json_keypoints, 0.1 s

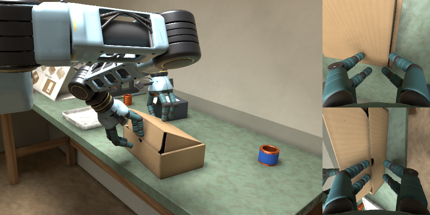R 398 23 82, 61 0 -79, -79 1 -61, 29, tips 18 -22 131, 19 23 131, -19 23 131, -19 -22 131. L 547 87 99, 0 -26 -96, 0 96 -26, 51, tips 19 33 131, 19 -34 130, -19 -17 128, -19 20 129. Base. Camera 11 -720 454, 52 79 -32, 84 -53 4
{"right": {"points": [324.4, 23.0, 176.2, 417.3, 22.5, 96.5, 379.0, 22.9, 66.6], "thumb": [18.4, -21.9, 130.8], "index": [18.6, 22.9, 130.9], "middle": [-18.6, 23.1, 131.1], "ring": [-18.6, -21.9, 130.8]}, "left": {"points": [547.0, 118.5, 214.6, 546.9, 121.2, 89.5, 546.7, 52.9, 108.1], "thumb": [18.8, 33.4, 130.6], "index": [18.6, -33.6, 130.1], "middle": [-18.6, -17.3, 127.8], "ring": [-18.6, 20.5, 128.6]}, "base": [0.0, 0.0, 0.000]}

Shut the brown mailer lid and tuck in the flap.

{"right": {"points": [325.0, 22.7, 176.4, 419.6, 22.5, 98.2, 378.6, 22.7, 65.9], "thumb": [17.7, -25.1, 131.8], "index": [18.6, 23.6, 131.0], "middle": [-18.6, 23.3, 130.7], "ring": [-18.6, -24.5, 131.0]}, "left": {"points": [545.2, 106.0, 210.4, 546.0, 111.6, 87.4, 545.7, 56.8, 97.5], "thumb": [18.8, 28.8, 130.6], "index": [18.6, -26.7, 130.1], "middle": [-18.6, -25.7, 130.0], "ring": [-18.6, 26.5, 130.3]}, "base": [-0.1, -0.1, 0.000]}
